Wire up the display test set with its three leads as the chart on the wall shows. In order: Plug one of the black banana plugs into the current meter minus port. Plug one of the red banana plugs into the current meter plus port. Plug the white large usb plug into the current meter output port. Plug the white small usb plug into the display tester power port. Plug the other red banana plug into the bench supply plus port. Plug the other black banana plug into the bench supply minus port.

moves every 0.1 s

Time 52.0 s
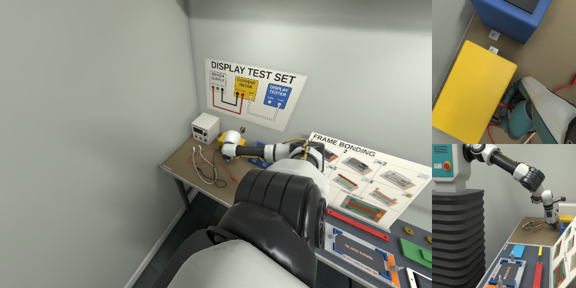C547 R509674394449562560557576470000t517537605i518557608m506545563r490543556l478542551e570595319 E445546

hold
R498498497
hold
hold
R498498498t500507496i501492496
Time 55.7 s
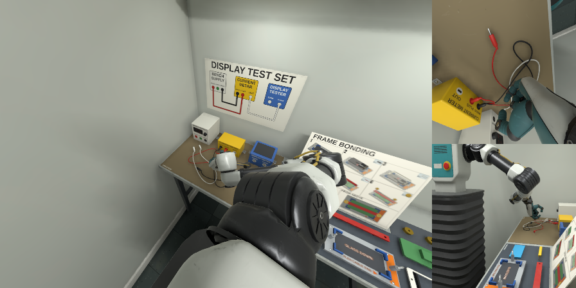C546 R503656371496529596474592471008t517530606i518563608m506543574r490540566l479539559e579596309 E445546

hold
hold
R498499499
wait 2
R497500500
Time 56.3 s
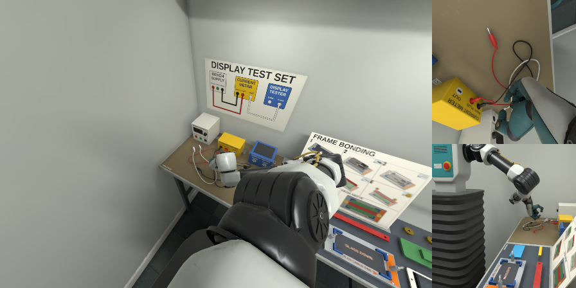C546 R502656370496529596474592471008t517530606i518563608m506543574r490540566l479539559e579596308 E445546

hold
R497500500
hold
hold
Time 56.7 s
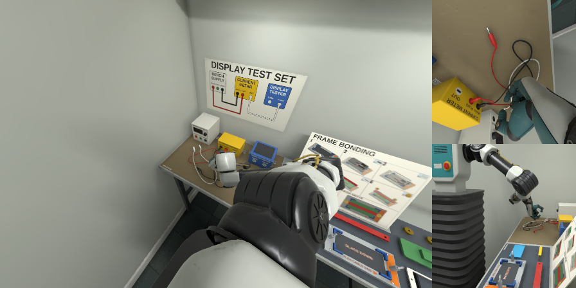C546 R502656371496529596474592471008t517530606i518563608m506543574r490540566l479539559e578598307 E445546

R498499499
B502502496
B507505486
B513509474
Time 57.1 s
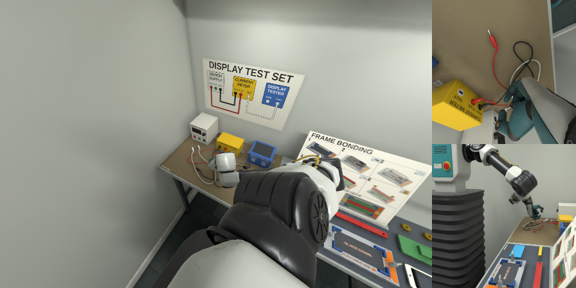C547 R501656370496529596473592471008t517530606i518563608m506543574r490540566l479539559e577599307 E445546

B518514462
B524518451
B529521440
B533524432
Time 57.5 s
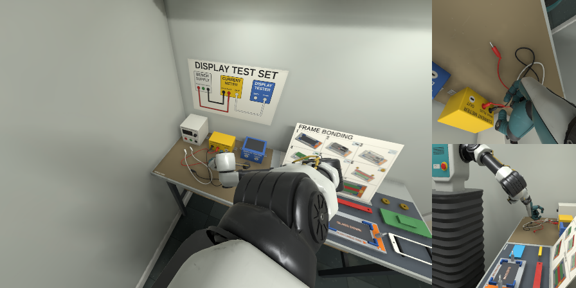C546 R501656371496529596474592471008t517530606i518563608m506543574r490540566l479539559e577599309 E445546

B536526426
B540527421
B541528417
B542529416
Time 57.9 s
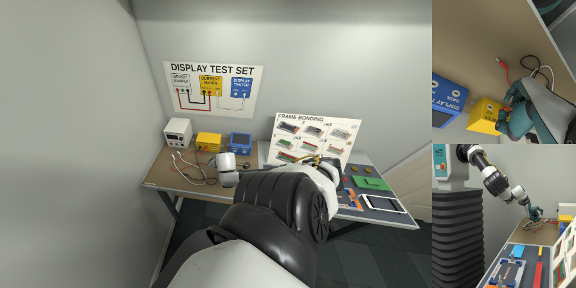C546 R502656371496529596474592471008t517530606i518563608m506543574r490540566l479539559e578599310 E445546

B541528417
B540527420
B537526424
B534524430
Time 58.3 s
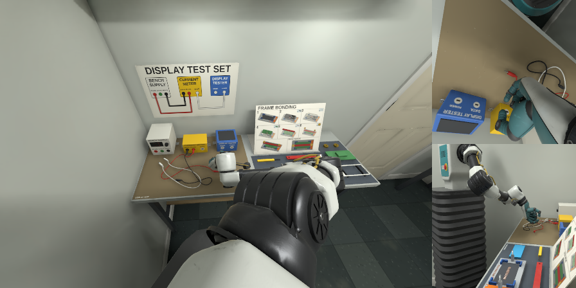C546 R502656371496529596474592471008t517530606i518563608m506543574r490540566l479539559e579598310 E445546

B530521438
B526518448
B521515458
B514511471
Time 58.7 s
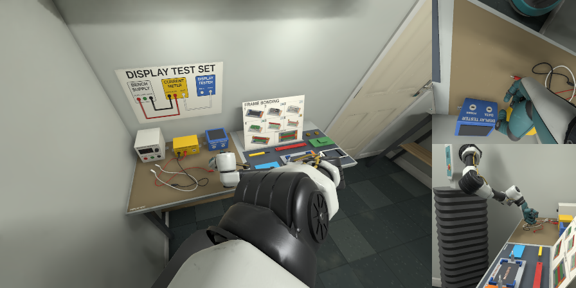C546 R503656371496529596474592471008t517530606i518563608m506543574r490540566l479539559e579598308 E445546

B508507483
hold
hold
hold
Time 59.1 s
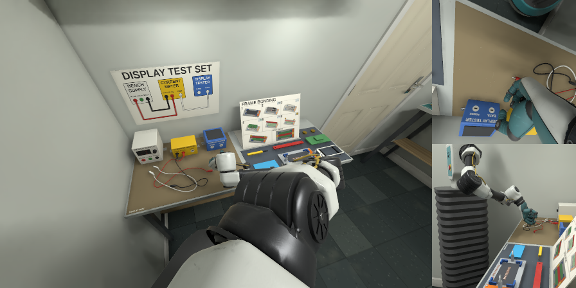C546 R502656371496529596474592471008t517530606i518563608m506543574r490540566l479539559e578598307 E445546

hold
hold
R491497500500501500500
R486496502500504502500
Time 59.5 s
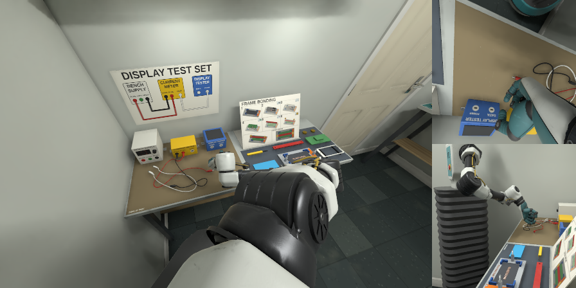C546 R501655371496529596473592471008t517530606i518563608m506543574r490540566l479539559e578600306 E445546

R485496508501513508500
R489498515502522513500
R492499520503528517500
R492500520502530519500
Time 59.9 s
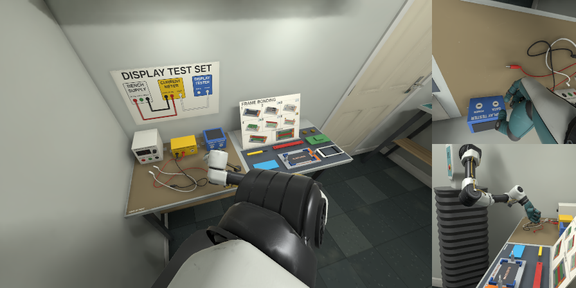C546 R498655376518528594452586484008t517530606i518563608m506543574r490540566l479539559e568616299 E445546

R491500518502531520500
R490500516502531521500
R488500514502530521500
R487500513502530522500
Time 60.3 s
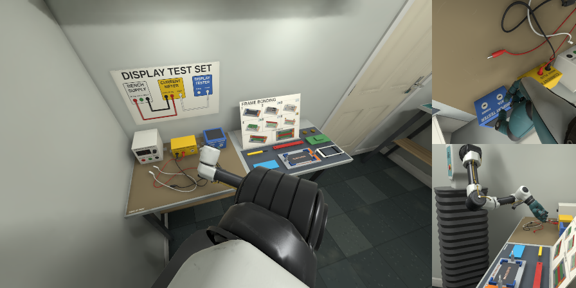C546 R496656382545535582429570510008t517530606i518563608m506543574r490540566l479539559e555625297 E445546

R485500511502529522500
R483500509501529522500
R480500507501529522500
R478501505501529523500
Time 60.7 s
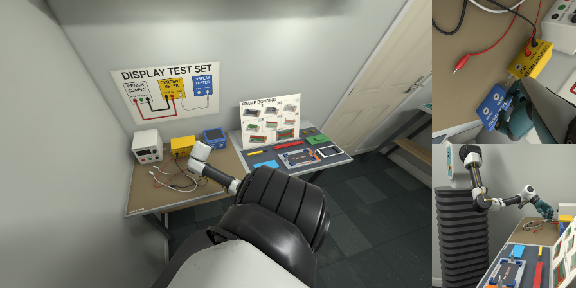C546 R490657385561550562421547540008t517530606i518563608m506543574r490540566l479539559e541631298 E445546

R475501502501528523500
R472501501501528523500
R469501499501528523500
R466502497500528524500
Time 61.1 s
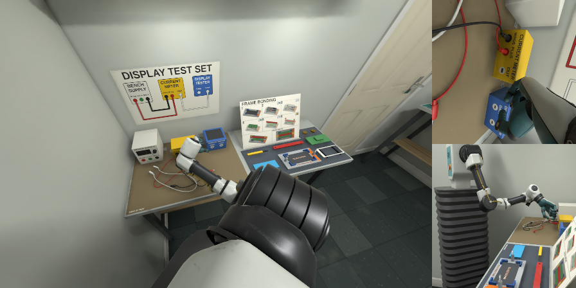C546 R480659384562568539430524568008t517530606i518563608m506543574r490540566l479539559e526633298 E445546

R463502494500528524500
R459502492500527524500
R455503489500527524500
R452503487500528525500
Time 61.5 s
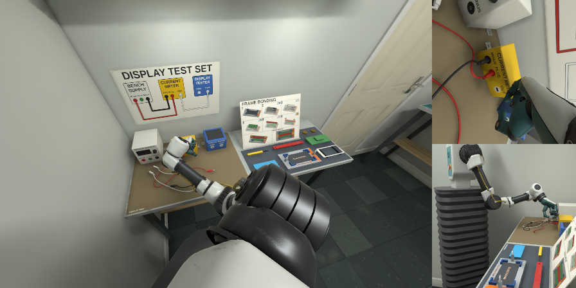C546 R464661381548586519454506588008t517530606i518563608m506543574r490540566l479539559e510634296 E445546

R448504484500528525500
R446505481500527525500
R442506478500526525500
R441507475499526525500
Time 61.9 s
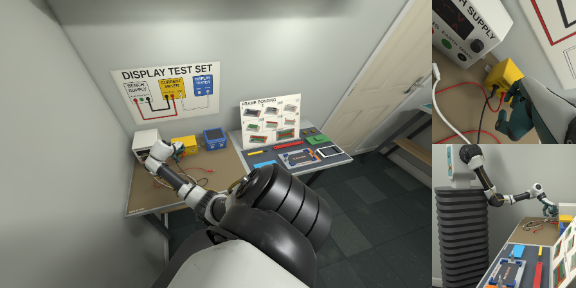C546 R443664373522597506487497599008t517530606i518563608m506543574r490540566l479539559e494632292 E445546

R440507473499525524500
R440508471499524523500
R443509470500522522500
R447510469500519520500
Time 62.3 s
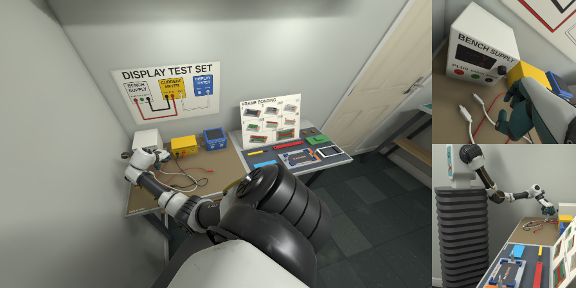C546 R420668363494600502518499598008t517530606i518563608m506543574r490540566l479539559e481628285 E445546

R458512473500514515500
R470513480500508510500
R484509489
hold
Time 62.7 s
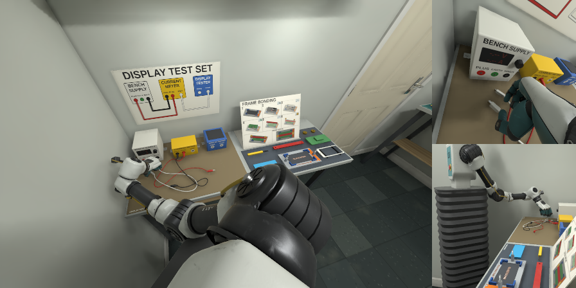C546 R409673356483599503527502596008t517530606i518563608m506543574r490540566l479539559e474625281 E445546

hold
hold
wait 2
R501498499
R503498499
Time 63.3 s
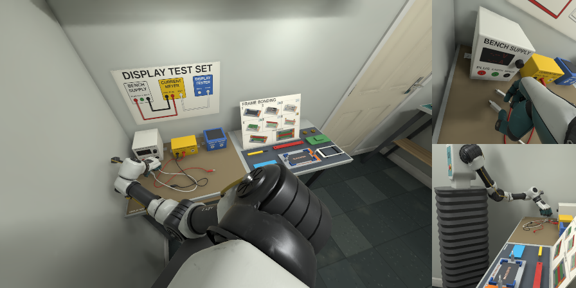C546 R409673356483599503527502596008t517530606i518563608m506543574r490540566l479539559e474625281 E445546

hold
R502498499
hold
hold
R496507501500501500500
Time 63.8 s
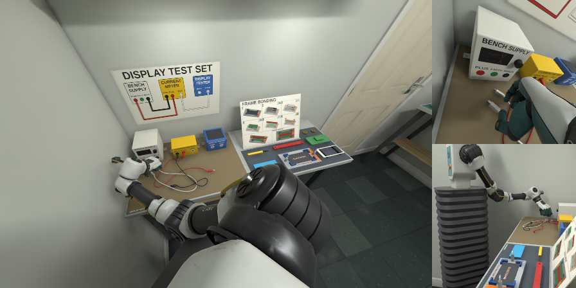C546 R410672356483599503527502596008t517530606i518563608m506543574r490540566l479539559e475625281 E445546

R493516502501502500500
R494522502
R497519500
R500512499
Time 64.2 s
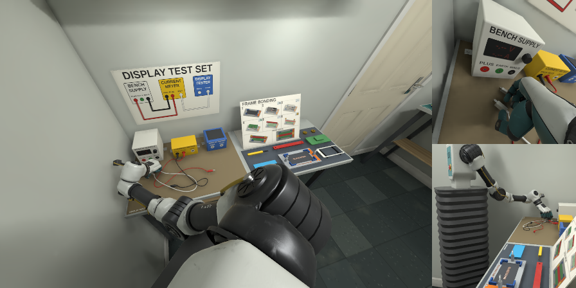C546 R408680357483599504529501596008t517530606i518563608m506543574r490540566l479539559e473623283 E445546

R500504498
hold
hold
hold
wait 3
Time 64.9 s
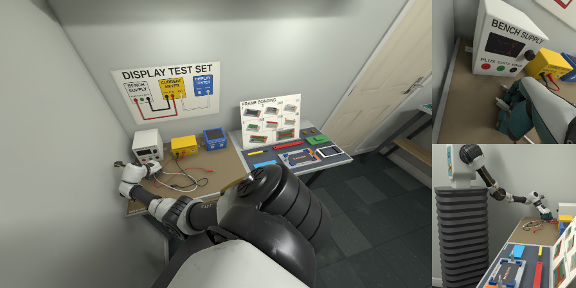C546 R408681357483598504529501596008t517530606i518563608m506543574r490540566l479539559e473623283 E445546

hold
Rt500505500i500495500
R499498499
hold
Ri500495500
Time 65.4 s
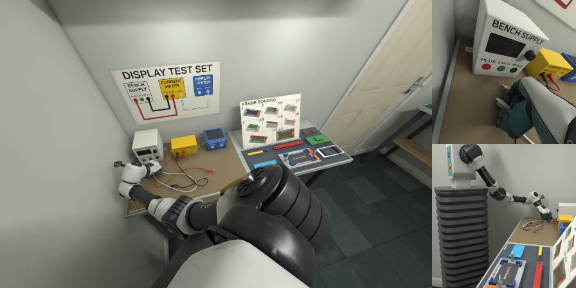C546 R408681357483599504529501596001t517535606i518559608m506543574r490540566l479539559e472623283 E445546

Rt500501500
Rt500497500i500498500
R501498498t501503498i501496497m500500499r500500499l500500499
Rt501510495i502491494m500500497r500500497l500500497
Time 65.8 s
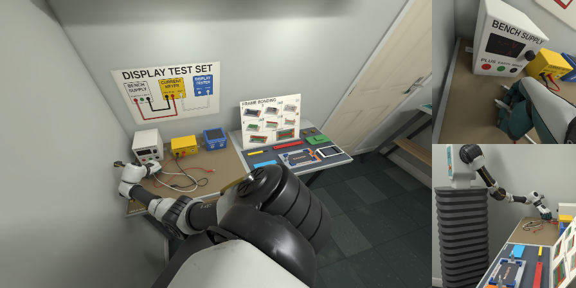C546 R408681357483598504529501596000t518535606i519556607m506543573r490540565l479539559e472623283 E445546

Rt502514492i503487491
Ri503488492m500500497r500500497l501500497
Rt502514493i503486492m500500497r500500497
Rm500500497l500500498
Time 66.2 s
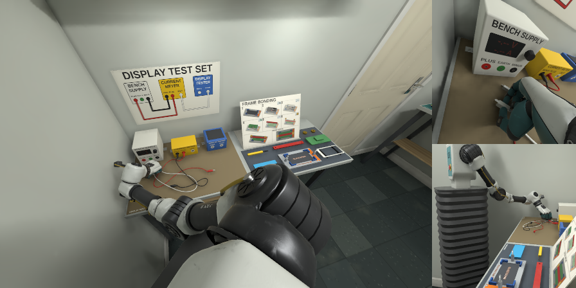C546 R408681357483598504529501596000t518535606i519555607m507543569r490540561l479540555e473623283 E445546

Rm500500497r500500497l500500498
Rt502515492m500500497l500500498
R500498499m500500497r500501497l500501498
R500496499
